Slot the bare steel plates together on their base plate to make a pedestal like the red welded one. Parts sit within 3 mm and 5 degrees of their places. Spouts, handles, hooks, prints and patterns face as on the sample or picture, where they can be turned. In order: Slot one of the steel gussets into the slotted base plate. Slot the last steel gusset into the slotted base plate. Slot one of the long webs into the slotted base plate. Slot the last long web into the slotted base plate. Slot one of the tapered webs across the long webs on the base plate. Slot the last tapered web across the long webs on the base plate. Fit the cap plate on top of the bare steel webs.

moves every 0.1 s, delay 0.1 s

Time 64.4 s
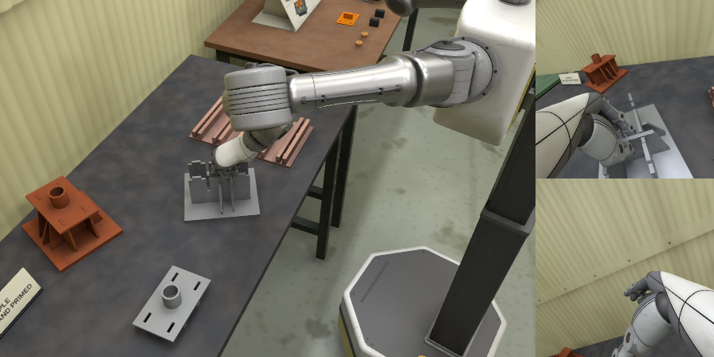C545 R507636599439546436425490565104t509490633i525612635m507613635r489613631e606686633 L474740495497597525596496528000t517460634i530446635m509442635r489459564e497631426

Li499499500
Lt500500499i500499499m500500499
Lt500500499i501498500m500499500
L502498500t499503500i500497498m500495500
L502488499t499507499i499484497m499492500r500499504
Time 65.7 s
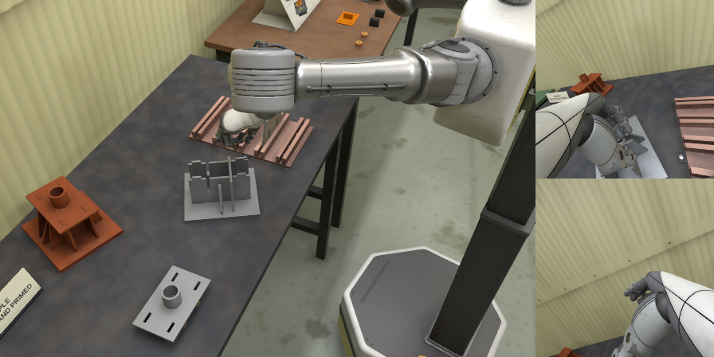C545 R507636599439546436425490565104t509490633i525612635m507613635r489613631e606686633 L482721508501597525600497508025t515470634i526429635m507429635r489457571e498622428

L521495543501516501500
L521498544502516500500
L521500544502516500500
L521503543502516501500e491505535
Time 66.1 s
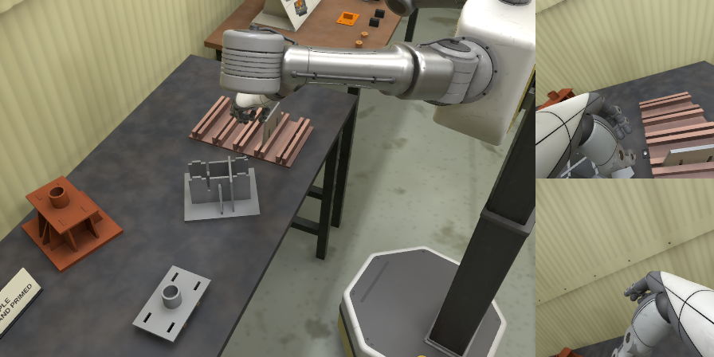C545 R507636599439546436425490565104t509490633i525612635m507613635r489613631e606686633 L491719527506596526599498484025t515470634i526429635m507429635r489457571e493622441

L520506542503516501500e493506537
L517509536503512501500
L514512529502508501500
L510512518501504500500
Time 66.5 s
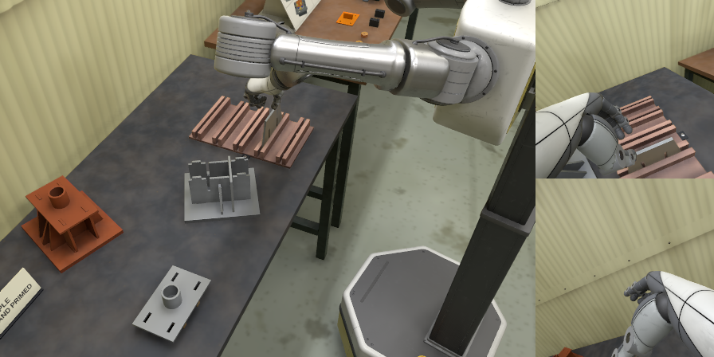C545 R507636599439546436425490565104t509490633i525612635m507613635r489613631e606686633 L499722545511596527593500463025t515470634i526429635m507429635r489457571e490625456

L506511509
L503507503
hold
hold
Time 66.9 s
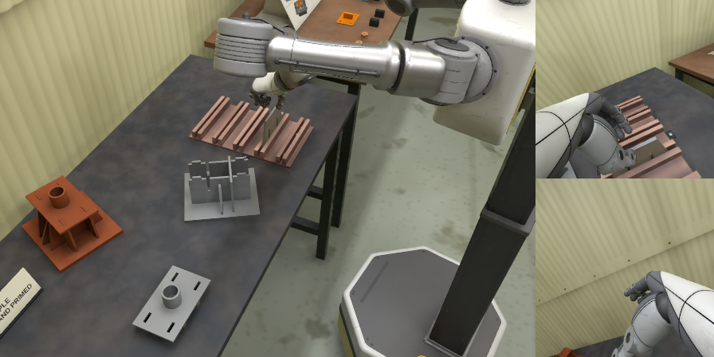C545 R507636599439546436425490565104t509490633i525612635m507613635r489613631e606686633 L502727551512596527591500460025t515470634i526429635m507429635r489457571e489629462

hold
hold
L500499499
L500499498
hold
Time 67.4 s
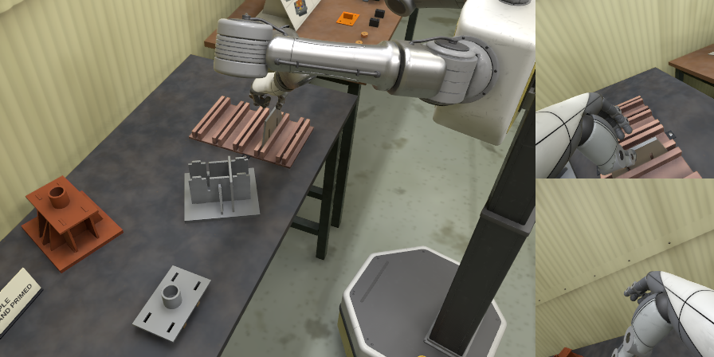C545 R507636599439546436425490565104t509490633i525612635m507613635r489613631e606686633 L502727551512596527591500460025t515470634i526429635m507429635r489457571e489629462

hold
hold
L501505501t500499500i500502500m500503500
L502512502t501496500i500505500m500505500
L502518502i500505500m500505500
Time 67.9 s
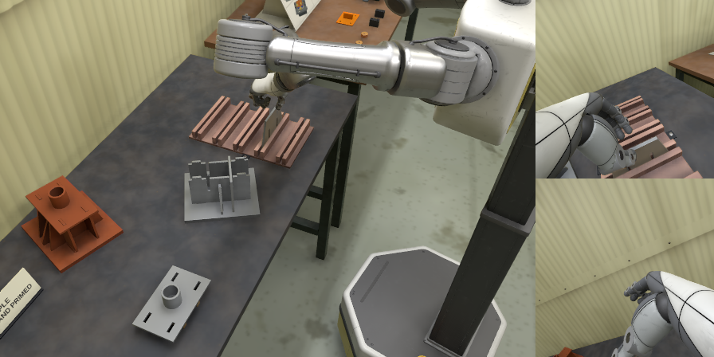C545 R507636599439546436425490565104t509490633i525612635m507613635r489613631e606686633 L502728551512596527591500460024t515470634i526429635m507430635r489457571e489630462

L503521503t501496500i500505500m500505500
L503518503t500497500i500505500m500505500
L502512502t500497501i500505500m500505500
L502506500t500497501i500505500m500506500
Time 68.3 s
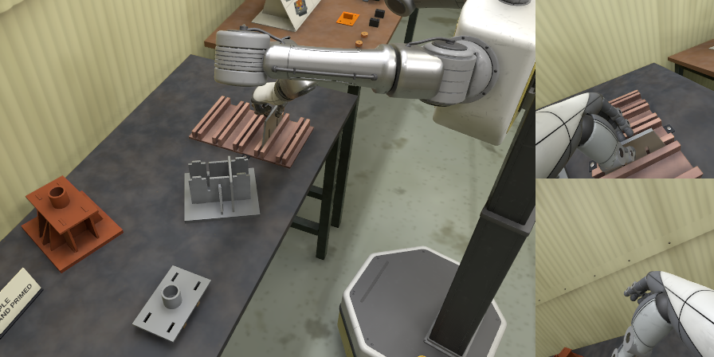C545 R507636599439546436425490565104t509490633i525612635m507613635r489613631e606686633 L502736552512596527591500460013t516465634i526436636m507436636r489457571e488637465

Lt501496500i500506500m500506500
Lt501494500i500506500m500506500
Lt501494500i500505500m500501500
Lt501492497i499503498m500504497
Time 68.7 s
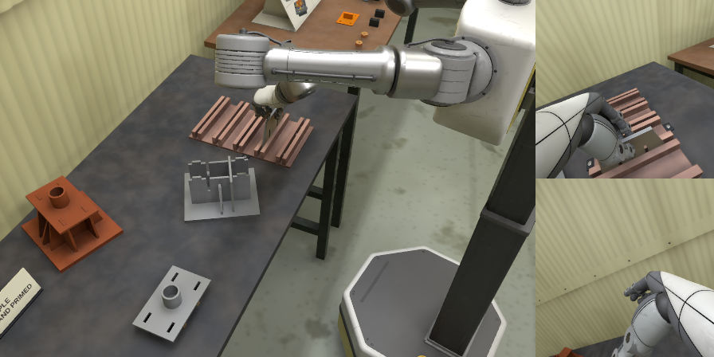C545 R507636599439546436425490565104t509490633i525612635m507613635r489613631e606686633 L503738552512596527591500460004t516462635i526442636m507442636r489457571e488638466

Lt502479491i497509495m499510493r500499497
Lt504468484i496515492m498516490r500500497
Lt504466483i496516492m498517490r500500497
Lt504467484r500500497
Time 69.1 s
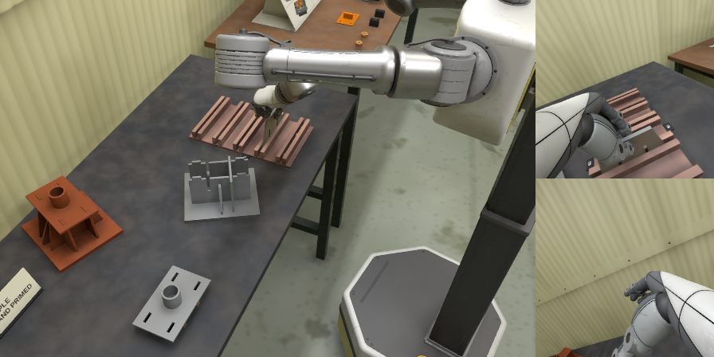C545 R507636599439546436425490565104t509490633i525612635m507613635r489613631e606686633 L502738552512596527591500460000t517460634i525443635m508443635r489456569e488639466

Lt504467484r500500497
Lt504468485r500500497
Lt504467484r500499497
Lt504467484r500499497
